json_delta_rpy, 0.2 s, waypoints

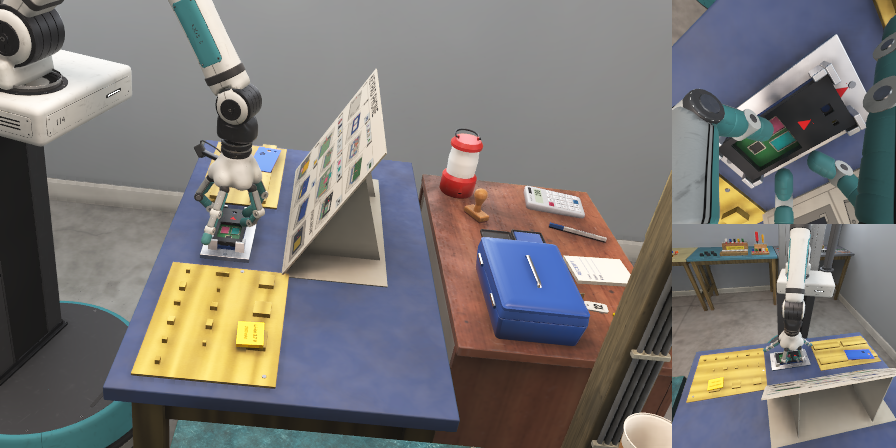R 519 8 39, 0 0 -100, 95 30 0, 44, tips 0 -29 134, 110 -36 131, 18 24 134, -18 25 134, -112 -36 130. Base. Camera 1024 -1135 786, -21 84 -51, 94 31 12

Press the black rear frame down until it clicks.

{"arm": {"position": {"x": 0.2, "y": 0.2, "z": -0.2}, "thumb": {"thumb_x": 0.0, "thumb_y": -3.4, "thumb_z": -0.6}, "index": {"index_x": 2.6, "index_y": -0.4, "index_z": -2.4}, "middle": {"middle_x": -0.9, "middle_y": -1.0, "middle_z": -1.6}, "ring": {"ring_x": 0.9, "ring_y": -1.2, "ring_z": -1.6}, "little": {"little_x": -0.4, "little_y": 0.0, "little_z": -1.3}}, "base": {"forward": 0.0, "left": -0.1, "turn_left": 0.0}}
